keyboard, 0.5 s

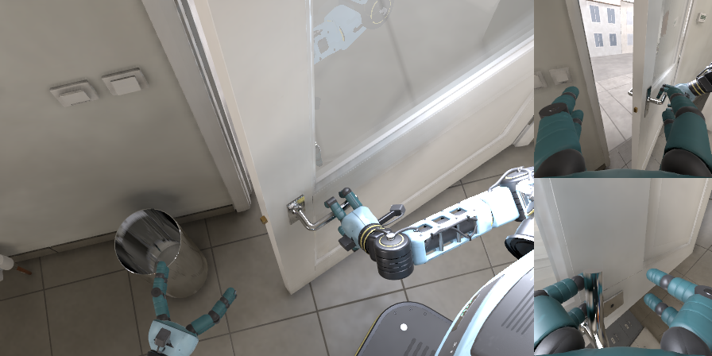R 54 1332 367, -39 71 59, 39 71 -59, 55, tips 19 -36 118, 19 36 118, -19 36 118, -19 -36 118. L -216 1144 186, 35 7 93, 93 5 -36, 112, tips 19 66 131, 19 -66 131, -19 -66 131, -19 66 131. Camera 2309, -7 95 32, 100 8 0

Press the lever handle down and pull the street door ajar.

R> d10 r43 s25 q1 z19 thumb 0 -7 9 index 0 7 9 middle 0 7 9 ring 0 -7 9
